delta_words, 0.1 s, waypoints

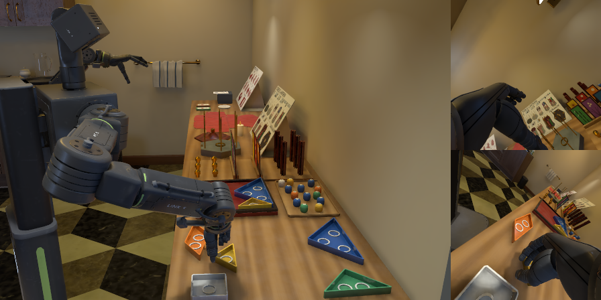R -34 547 859, 1 100 -5, -5 5 100, 14, tips 12 26 105, 20 53 105, 5 52 105, -8 34 56, -18 32 50. L -363 208 1668, 63 76 14, -74 65 -17, 81, tips 13 10 103, 18 -89 104, 3 -90 105, -11 -90 102, -24 -88 86. Base. Camera 606, 0 31 95, 100 0 0

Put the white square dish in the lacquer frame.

R left 6 down 7 near 17 tipnear 1 close 1t500499500i500499501m500500500l500500500 L right 1 away 1 tipaway 0 B500500500
